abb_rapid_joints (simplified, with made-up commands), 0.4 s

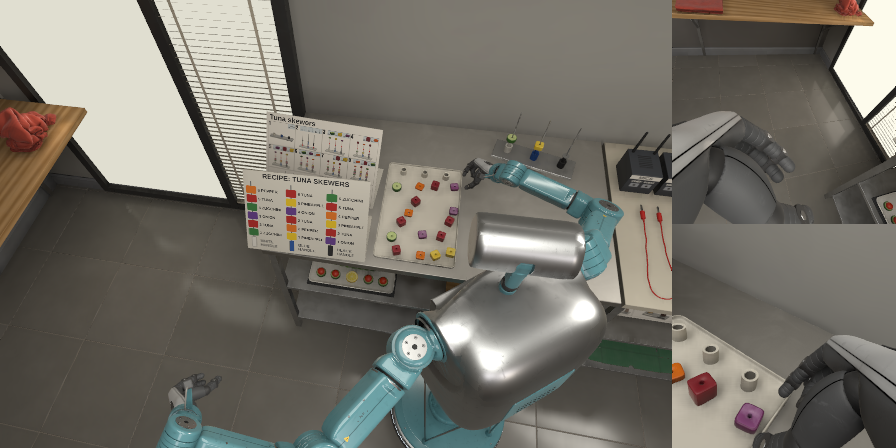R joints 34 57 -38 101 39 -51 73, 555 -328 70, 21 40 -89, 89 -46 0, 27, tips 15 18 124, 15 76 125, 6 43 74. L joints 110 115 -68 70 102 -96 36, 218 684 340, 37 -64 -67, -52 -74 42, 36, tips 15 -21 125, 21 -72 126, 4 -72 125. Torso joints 353. Base. Camera -176 470 1433, 49 -19 -85, -45 -89 -6
T_ROB_R: MoveAbsJ [33.9,56.8,-37.6,100.5,38.9,-51.4,72.6], v10, fine, tool0;
T_ROB_R: g_MoveTo 26.7;
T_ROB_R: Set_thumb [15.1,17.9,123.8];
T_ROB_R: Set_index [15.0,76.0,125.3];
T_ROB_R: Set_middle [6.5,43.1,74.2];
T_ROB_L: MoveAbsJ [109.7,115.4,-68.3,70.3,101.8,-96.3,36.0], v10, fine, tool0;
T_ROB_L: g_MoveTo 36.0;
T_ROB_L: Set_thumb [14.9,-21.4,124.5];
T_ROB_L: Set_index [21.3,-72.4,125.7];
T_ROB_L: Set_middle [3.9,-72.4,125.0];
Set_torso [352.9];
Set_base [0.0,0.0,0.0];

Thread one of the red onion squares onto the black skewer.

T_ROB_R: MoveAbsJ [35.5,53.8,-38.7,97.1,38.8,-50.5,70.3], v40, fine, tool0;
T_ROB_R: g_MoveTo 27.0;
T_ROB_R: Set_thumb [15.2,17.6,123.8];
T_ROB_R: Set_index [15.1,75.8,125.3];
T_ROB_R: Set_middle [6.5,43.2,74.3];
T_ROB_L: MoveAbsJ [109.7,115.3,-68.4,70.2,101.8,-96.3,36.0], v10, fine, tool0;
T_ROB_L: Set_thumb [14.9,-21.5,124.5];
T_ROB_L: Set_index [21.2,-72.6,125.7];
T_ROB_L: Set_middle [4.6,-72.9,125.4];
